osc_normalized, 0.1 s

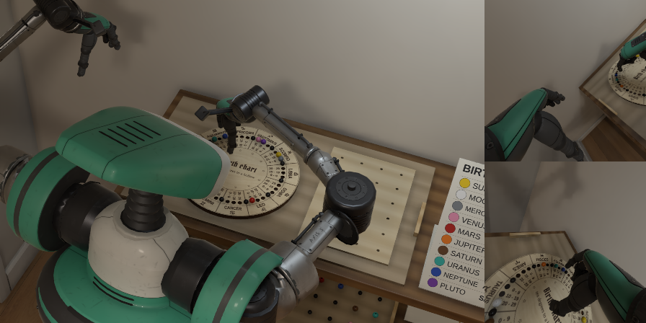R 550 128 99, 0 1 -100, 66 75 1, 48, tips 17 3 124, 15 90 126, 6 44 74, -10 40 66, -22 40 60. L 431 397 286, 0 1 -100, -100 0 0, 96, tips 15 12 123, 21 -106 124, 4 -106 125, -13 -107 122, -28 -104 102. Base. Camera -614 -561 1414, 61 33 -72, 53 -85 5

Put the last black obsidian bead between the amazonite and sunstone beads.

[-0.032, -0.076, 0.076, -0.004, 0.000, -0.104, -0.02, 0.000, 0.000, 0.000, 0.000, 0.000, 0.000, 0.000, 0.000, 0.000, 0.000, 0.000, 0.000, 0.000, 0.000, 0.000, 0.000, 0.000, 0.000, 0.000, 0.000, 0.000, -1.00, 0.000, 0.000, 0.000, 0.000, 0.000, 0.000, 0.000, 0.000, 0.000, 0.000, 0.000, 0.000, 0.000, 0.000, 0.000, 0.000, 0.000, 0.000]
